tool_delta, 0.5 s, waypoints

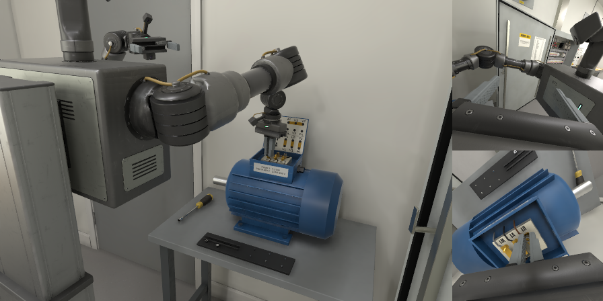R 170 399 1111, 0 100 0, -72 0 70, 9. L -207 28 1011, 53 7 -85, -85 6 -52, 110. Base. Camera 701, 1 33 94, 100 -2 0

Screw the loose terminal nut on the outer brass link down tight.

R500500498500500445515 L500500500 B500500500
